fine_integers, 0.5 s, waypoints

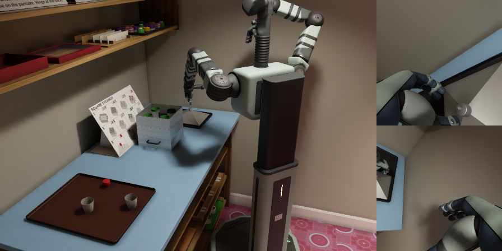R 402 -204 517, -1 0 -100, 100 0 -1, 81, tips 13 -10 103, 18 89 104, 3 90 105, -11 90 102. L 658 77 130, 1 0 -100, -94 34 0, 38, tips 13 -14 105, 20 -65 105, 6 -65 105, -9 -34 56. Base. Camera -1128 940 863, 82 -39 -42, -44 -90 -3
40221,-20412,51713,-22142,-22140,76,8060,1254,-1036,10329,1775,8899,10427,331,8963,10528,-1054,8990,10218,65770,7655,12960,-17965,25680,3,3849,1276,-1382,10466,1954,-6492,10501,559,-6490,10498,-857,-3384,5577,0,0,0

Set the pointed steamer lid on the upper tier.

40192,-20425,51723,-22145,-22142,66,8060,1251,-1032,10330,1776,8896,10428,329,8961,10529,-1056,8988,10219,65752,7688,8183,-17954,25668,6,3866,1290,-1369,10466,1951,-6503,10500,556,-6495,10494,-856,-3387,5604,0,-10,-2
